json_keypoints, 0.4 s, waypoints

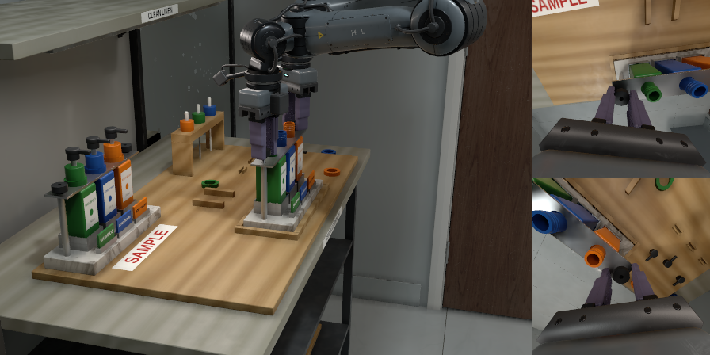R 343 -67 173, 0 0 -100, 79 -61 0, 37. L 339 170 180, 0 0 -100, -30 -95 0, 25. Base. Camera -42 1366 580, 28 -90 -34, -95 -30 0
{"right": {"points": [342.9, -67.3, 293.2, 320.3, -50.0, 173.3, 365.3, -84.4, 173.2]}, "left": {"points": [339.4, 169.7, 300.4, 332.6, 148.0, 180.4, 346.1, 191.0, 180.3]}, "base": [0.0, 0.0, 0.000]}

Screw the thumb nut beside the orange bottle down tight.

{"right": {"points": [343.1, -67.1, 293.1, 320.5, -49.8, 173.1, 365.6, -84.2, 173.0]}, "left": {"points": [339.1, 169.7, 298.2, 338.6, 159.0, 178.2, 339.8, 179.7, 178.2]}, "base": [0.1, 0.1, 0.000]}
